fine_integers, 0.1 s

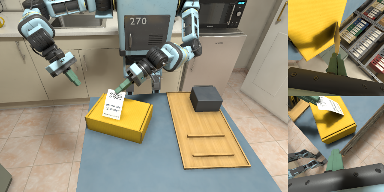R 484 -355 155, 23 51 -83, 82 -57 -12, 0. L 565 -180 162, 34 -79 -50, 57 -25 78, 0. Base. Camera 1136 -159 612, -76 11 -64, 12 99 3
48421,-35545,15533,-24135,-12077,-6422,0,56484,-17989,16195,19170,8568,-148,29,0,0,0

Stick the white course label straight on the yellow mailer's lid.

52485,-31758,14959,-24672,-11545,-5864,18,55791,-17763,14695,19163,8561,-150,12,15,1,-2
